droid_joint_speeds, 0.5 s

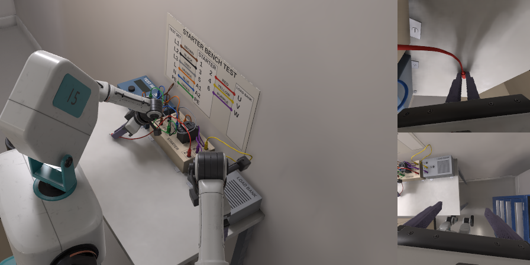R joints 134 55 -88 106 -59 102 -112, 385 -216 404, 22 17 -96, -13 -97 -20, 128. L joints 91 44 -125 64 86 -94 -31, 440 522 21, -41 49 -77, -77 -63 0, 13. Torso joints 395. Base. Camera -58 -731 1309, 43 59 -68, 85 -51 10

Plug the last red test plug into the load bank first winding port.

[0.00, 0.00, 0.00, -0.01, 0.00, 0.00, 0.00, 0.00, 0.52, 0.45, 0.12, 0.45, 0.07, -0.14, -0.12, 1.00, -0.002, 0.000, 0.000, 0.000]
